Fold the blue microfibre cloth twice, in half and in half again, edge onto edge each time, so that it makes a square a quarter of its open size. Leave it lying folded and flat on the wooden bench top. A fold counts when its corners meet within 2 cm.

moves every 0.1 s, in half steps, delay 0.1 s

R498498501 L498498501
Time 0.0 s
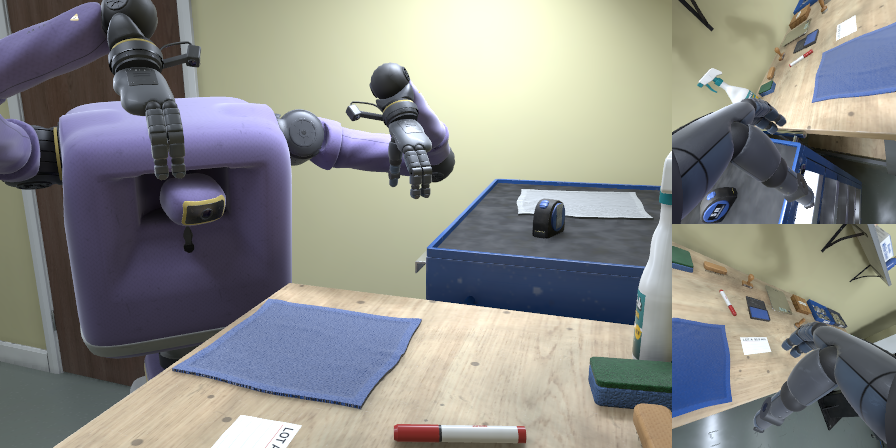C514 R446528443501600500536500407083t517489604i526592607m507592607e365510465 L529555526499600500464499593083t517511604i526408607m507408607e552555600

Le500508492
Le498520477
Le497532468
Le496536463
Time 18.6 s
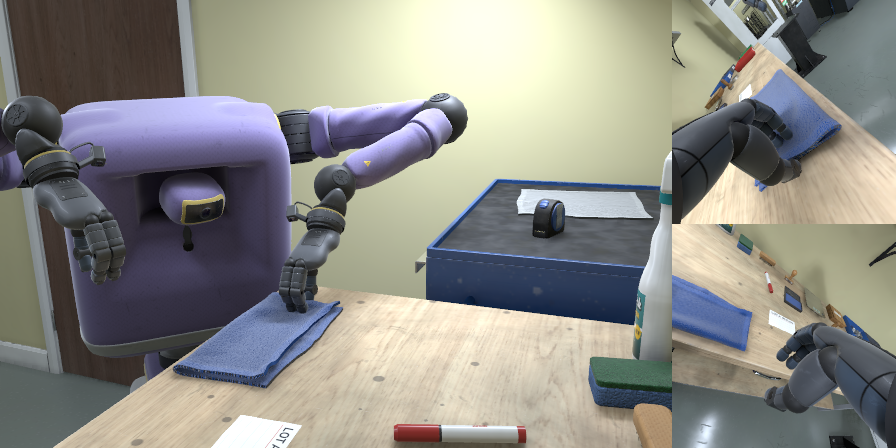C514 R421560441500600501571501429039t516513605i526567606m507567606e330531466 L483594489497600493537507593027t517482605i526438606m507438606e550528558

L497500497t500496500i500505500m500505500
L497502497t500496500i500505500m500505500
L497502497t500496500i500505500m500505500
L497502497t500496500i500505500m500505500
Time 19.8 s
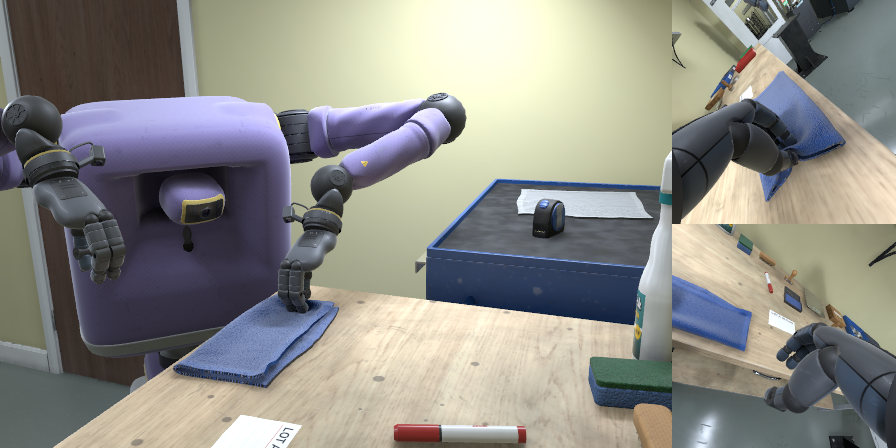C514 R421560441500600501571501429039t516513605i526567606m507567606e330531466 L482593486497600493537508593003t517471607i526452607m507452607e549528555

L501496504t501484495i500510495m500507497
L499486502t502477492i500515493m500510496
L495476496t502477491i500515492m500510496
L493472490
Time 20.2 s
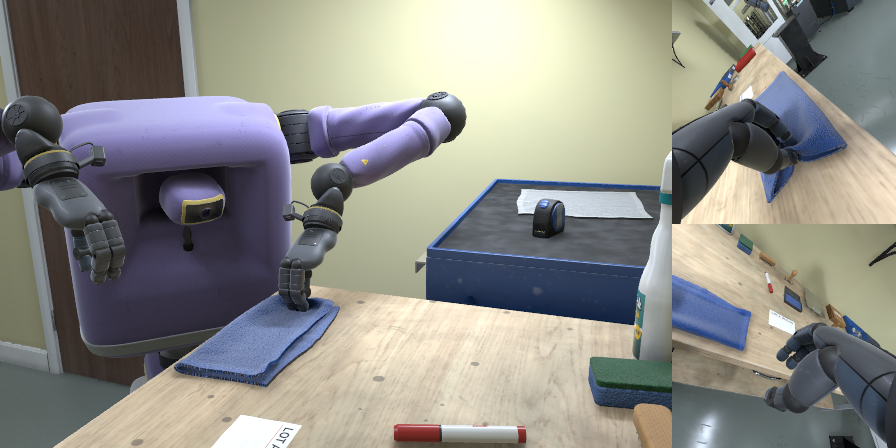C514 R421560441500600501571501429039t516513605i526567606m507567606e330531466 L482592486497600494537507593000t516469606i526454607m507454607e549527555

L494482492i500515492
L499492498
hold
hold
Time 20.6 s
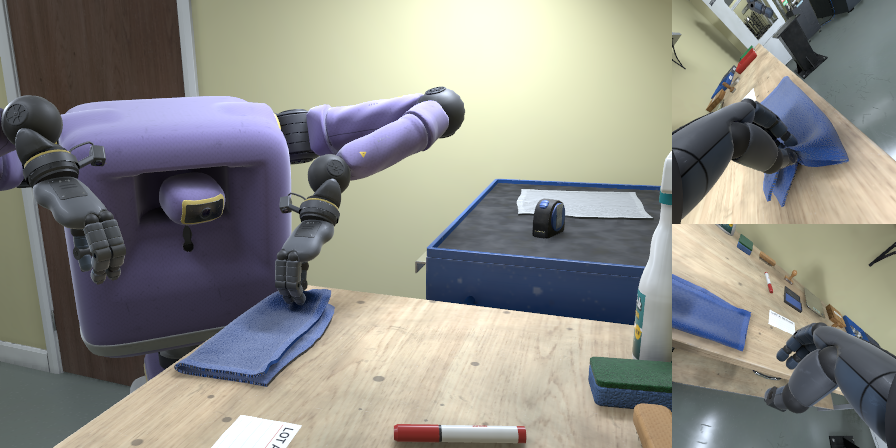C514 R421560441500600501571501429039t516513605i526567606m507567606e330531466 L481589485497600494537507593000t516469606i526454607m507454607e548525554

L497490497
L495478490502500499500
L488464476507500498500e478462469
L481454459511500497500
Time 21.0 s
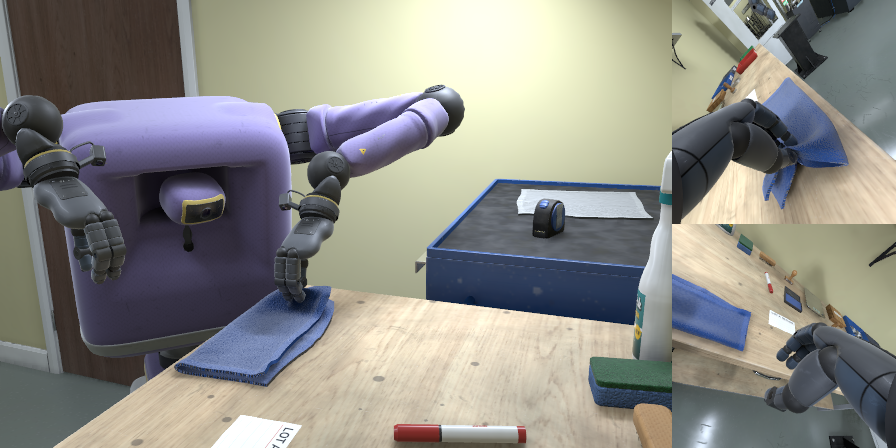C514 R421560442500600501571501429039t516513605i526567606m507567606e330531466 L481587483498600494537506593000t516469606i526454607m507454607e547523553

L472454440514498494500
L464458423517498492500
L462480416521498492500
L460502415523496492500
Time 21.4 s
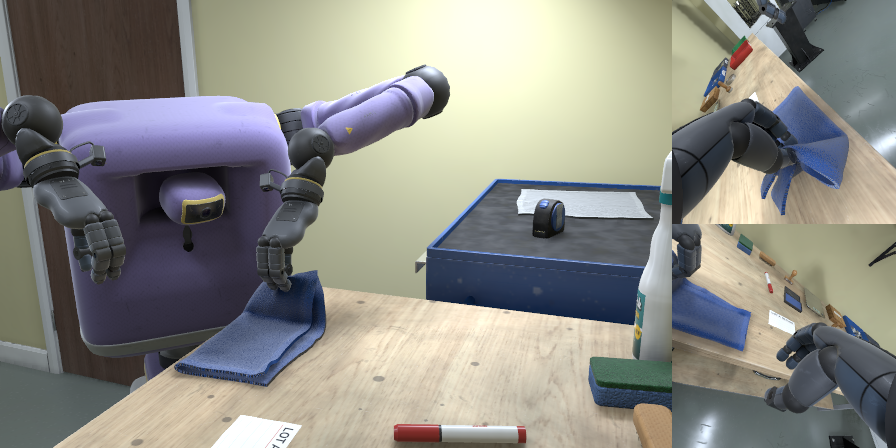C514 R421560441500600500571501429039t516513605i526567606m507567606e330531466 L476578470502600505536495593000t516469606i526454607m507454607e537514540

L464526425521496494500
L468540432516496494500
L473542442512498495500
L477536450507498498500
